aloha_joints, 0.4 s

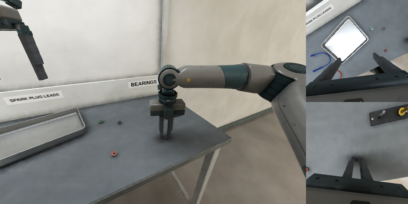R joints 112 29 -94 112 -70 89 -98, 516 -90 14, 0 0 -100, 0 -100 0, 22. L joints -17 144 34 82 140 -100 22, 515 374 284, 0 0 -100, 0 -100 0, 128. Torso joints 462. Base. Camera 146 -7 368, 89 -7 -45, -8 -100 0
[-0.295, 2.510, 0.596, 1.440, 2.446, -1.747, 0.387, 1.00, 1.947, 0.508, -1.642, 1.950, -1.229, 1.556, -1.713, 0.17, 0.462, 0.000, 0.000, 0.000]

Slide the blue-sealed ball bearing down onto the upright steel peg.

[-0.295, 2.510, 0.596, 1.440, 2.446, -1.747, 0.387, 1.00, 1.961, 0.506, -1.631, 1.937, -1.210, 1.571, -1.721, 0.00, 0.462, 0.000, 0.000, 0.000]
